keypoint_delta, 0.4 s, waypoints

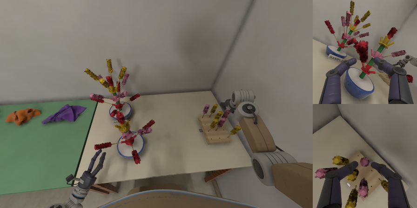R 444 570 450, 31 87 39, 78 -1 -62, 31, tips 0 -25 145, 0 23 145. L -274 610 204, 36 -26 90, 67 -60 -44, 41, tips 0 29 146, 0 -28 146. Base. Head -6 49. Camera 764, 0 75 66, 100 0 0

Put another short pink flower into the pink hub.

R504530504506500495494500505t500504501i500496501 L499500500504497498498503502t500501500i500499500 B500500500 E500500
